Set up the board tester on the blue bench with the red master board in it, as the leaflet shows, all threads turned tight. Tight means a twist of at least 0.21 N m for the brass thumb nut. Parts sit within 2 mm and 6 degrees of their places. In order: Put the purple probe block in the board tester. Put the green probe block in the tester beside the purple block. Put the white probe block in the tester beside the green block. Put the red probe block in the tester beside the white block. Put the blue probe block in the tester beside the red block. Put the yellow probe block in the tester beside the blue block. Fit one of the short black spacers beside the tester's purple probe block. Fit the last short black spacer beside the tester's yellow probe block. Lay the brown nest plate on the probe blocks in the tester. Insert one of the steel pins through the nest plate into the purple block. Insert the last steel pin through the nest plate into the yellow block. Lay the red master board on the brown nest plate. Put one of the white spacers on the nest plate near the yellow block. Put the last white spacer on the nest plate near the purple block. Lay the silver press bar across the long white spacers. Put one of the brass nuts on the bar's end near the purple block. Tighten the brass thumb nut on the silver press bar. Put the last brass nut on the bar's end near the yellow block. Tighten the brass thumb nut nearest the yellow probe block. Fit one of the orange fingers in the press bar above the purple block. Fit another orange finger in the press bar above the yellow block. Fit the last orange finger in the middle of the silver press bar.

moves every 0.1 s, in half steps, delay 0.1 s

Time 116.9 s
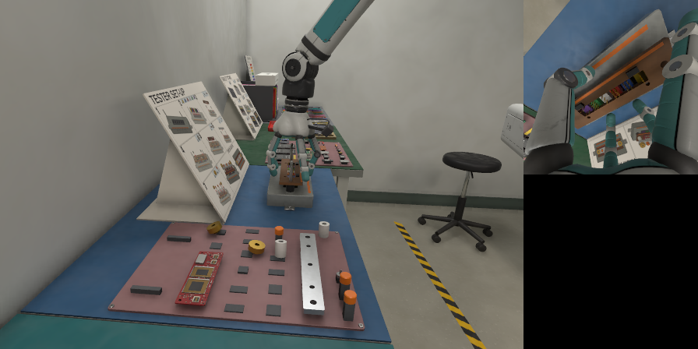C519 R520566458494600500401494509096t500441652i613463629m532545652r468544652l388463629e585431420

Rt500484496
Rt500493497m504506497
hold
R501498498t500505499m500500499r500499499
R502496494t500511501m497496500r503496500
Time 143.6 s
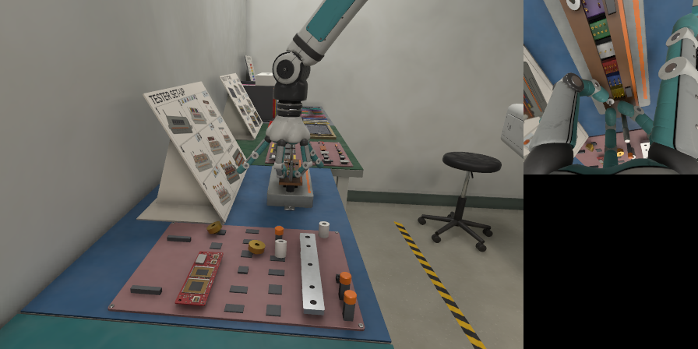C519 R516567443498600500527500404021t500482633i610464632m511515633r489515633l393465635e582431413

R503482500
R502488501
hold
hold
hold
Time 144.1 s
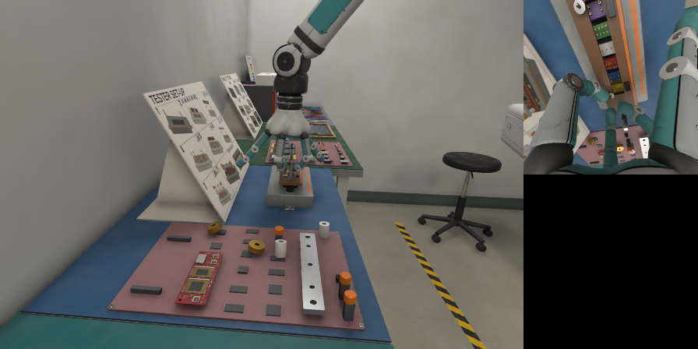C519 R516563443498600500527500404021t500482633i611464631m511515633r489515633l393465635e583429412

hold
hold
R504498498
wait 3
Rt500497502m502503502r498502502l496499497
Rt500482512m509513510r491512510
Rt500458517m525536517r474535517
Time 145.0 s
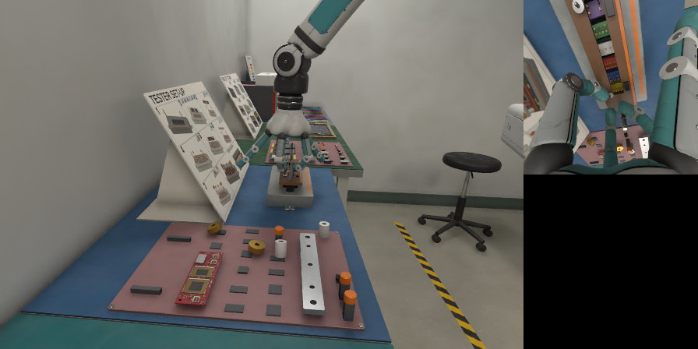C519 R516563443498600500527500404025t500480634i611464631m512516634r488516634l392465634e584429412

Rt500444512m534548512r466548512l496499496
Rt500449502m531543503r469543503
Rt500468497
Rt500486497m509512497r491512497
Rt500496498r497505498
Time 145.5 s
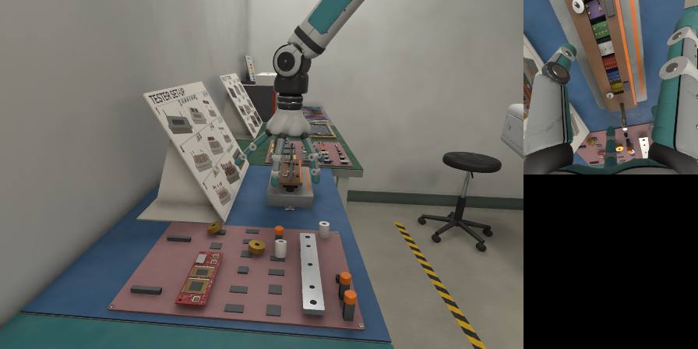C519 R516563443498600500527500404158t500411648i611464631m551571648r449571648l387463629e584429412

Rt500499499
R500496494t500504499i502499498m498497499r502498499
R495490485t500507500m496494500r504495500
R491486474500506500500t500510500m495492500r505492500
R487488465500516500500t500510500m495492500r505492500
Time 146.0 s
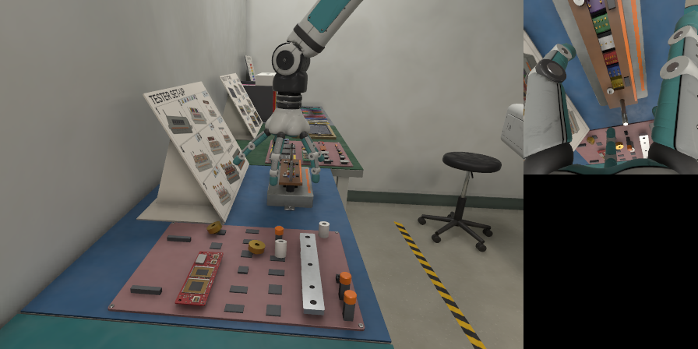C519 R515562440498600500525500403149t500418647i611463631m549567647r452567647l387463629e584428410

R483490456500526500500t500508500m494492500r506491500
R476494445499536502500t500507500m494492500r506492500
R473496437499544502500t500505500m494492500r506491500
R472498431498548499500t500506500m494492500r506491500
R470500427498550499500t500506500m494492500r506491500
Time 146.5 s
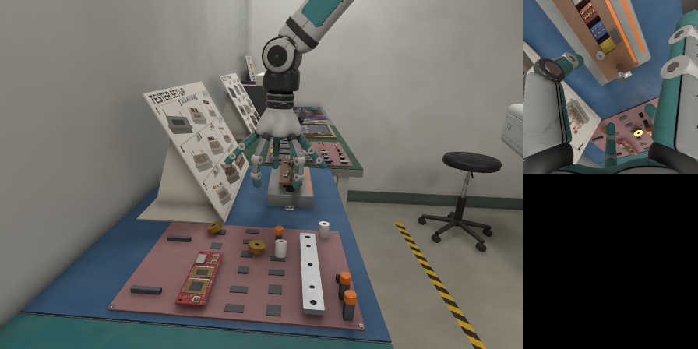C519 R509561426498600500495500400123t500429647i611463631m540555647r460555647l387463629e582428405

R469502426498550499500t500507500m494492500r507491500
R470500427499552502500t500508500m493491500r507491500
R470500427499552502500t500508500m493491500r507491500
R469500429499552502500t500508500m493491500r507491500
R469502429498552499500t500508500m493491500r507491500
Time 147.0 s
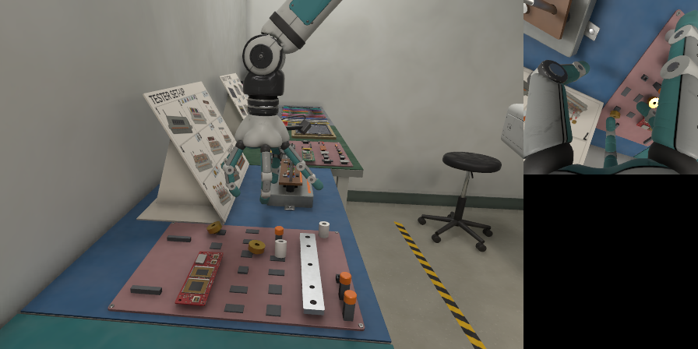C519 R500561406499600500449499414093t500440647i611463631m531543647r470542647l387463629e577430396

R469500426498552499500t500508500m493491500r507490500
R469500426497552500500t500509500m494491500r503495500
R470500427499552502500t500510500m497495500r503495500
R472500428500550500500t500511500m498496500r502497500
R470500427500550500500t500511500
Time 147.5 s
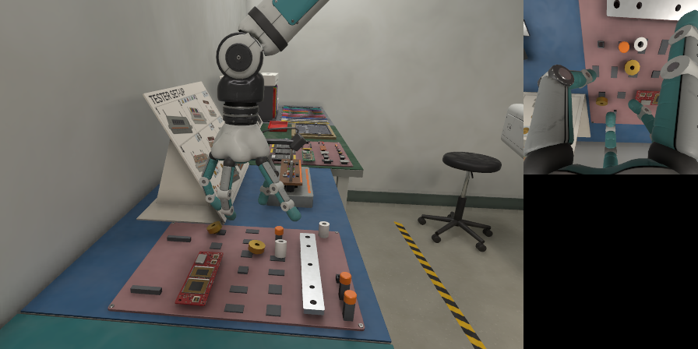C519 R490562384500600500412500452064t500456647i611463631m523531647r477531647l387463629e571436385

R469502429499552502500t500503499i501500499m497496499r503496499l501500501
R469504429499550502500t500501500m499499500r501499500l500500501
R471504430497548500500t500501500
R475510437498542499500t500503500i503499497m501501500
R479520448500532500500i503499497
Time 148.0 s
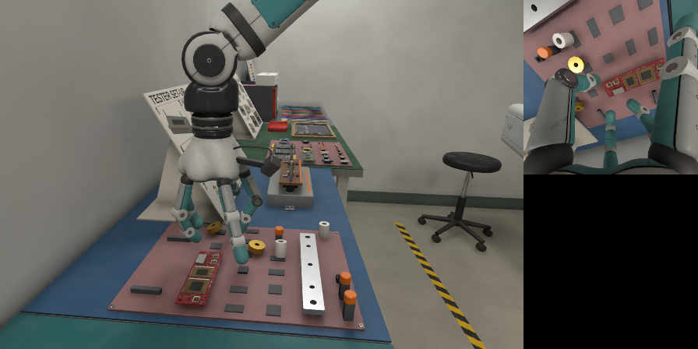C519 R482564366500600500400500492057t500461647i610464632m521529647r479529647l388463630e567442377

R483528459499522502500l499500499
R489528470499514502500
R493526481499508502500
R498524490l498499498
R500516497
